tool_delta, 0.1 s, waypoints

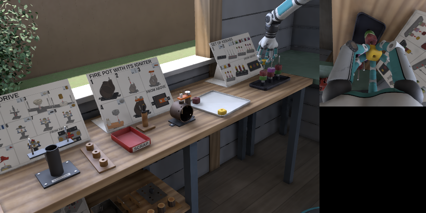R 600 498 1746, -7 98 16, -13 -17 98, 32, tips 0 -24 146, 25 -8 147, 15 20 147, -12 18 146, -23 -8 147. Base. Camera 665, -3 40 92, 100 7 0

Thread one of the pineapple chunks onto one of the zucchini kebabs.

R498494533500500500486t500512494i483505492m489486492r509489493l517504492 B500500500
